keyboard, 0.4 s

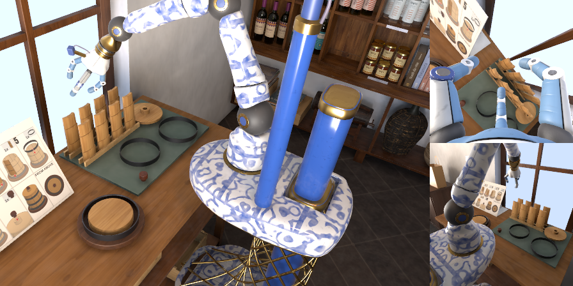R -379 697 1162, -57 82 -3, 4 6 100, 77, tips 0 -52 147, 38 22 147, -38 22 147. Base. Camera 1049, 6 61 79, 99 -10 0

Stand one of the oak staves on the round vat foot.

> a1 f34 w4 i5 q15 l7 x25 thumb 0 14 0 index -7 -3 0 middle 7 -4 0
